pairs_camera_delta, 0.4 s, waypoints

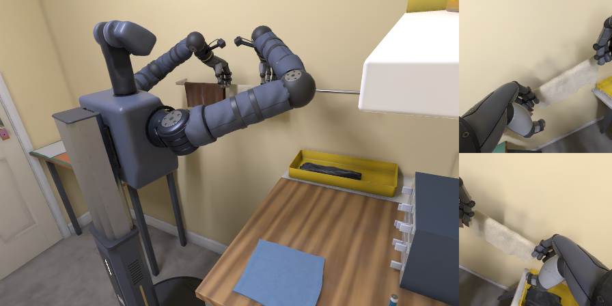R 148 -275 1094, -1 83 56, 51 -48 72, 35, tips 14 22 124, 21 72 125, 4 72 125, -13 73 122, -27 74 109. L -19 -301 1186, 24 87 42, -49 48 -73, 35, tips 15 -22 124, 21 -72 125, 4 -72 125, -13 -73 122, -28 -74 109. Base. Camera 768, -8 -89 -44

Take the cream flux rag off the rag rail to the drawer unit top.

R: position x=+26 y=-46 z=+32 rotation rx=-3.7 ry=-1.3 rz=+1.2 grip=+1 thumb thumb_x=+0 thumb_y=+0 thumb_z=+0 index index_x=+0 index_y=+0 index_z=+0 middle middle_x=+0 middle_y=+0 middle_z=+0 ring ring_x=+0 ring_y=+0 ring_z=+0 little little_x=+0 little_y=+0 little_z=+0 | L: position x=+27 y=-50 z=+32 rotation rx=-3.5 ry=-0.2 rz=+2.4 grip=+1 thumb thumb_x=+0 thumb_y=+0 thumb_z=+0 index index_x=+0 index_y=+0 index_z=+0 middle middle_x=+0 middle_y=+0 middle_z=+0 ring ring_x=+0 ring_y=+0 ring_z=+0 little little_x=+0 little_y=+0 little_z=+0
